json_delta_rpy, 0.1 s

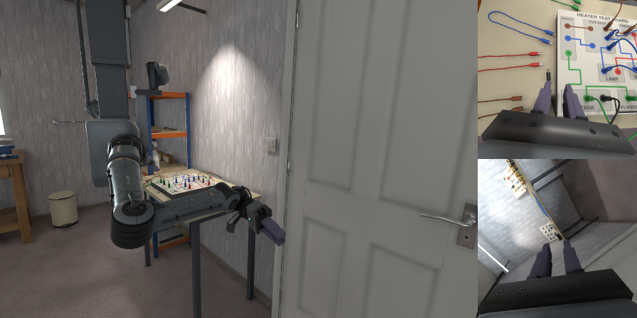R 451 -618 991, 28 -91 -29, 26 37 -89, 25. L 190 653 914, 60 9 -80, 16 -99 2, 25. Base. Camera 92 -1163 1355, 37 90 -20, 92 -38 2

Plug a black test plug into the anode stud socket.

{"left": {"position": {"x": -7.6, "y": 2.8, "z": -5.0}, "rotation": {"roll": 0.4, "pitch": -0.6, "yaw": 0.7}}}
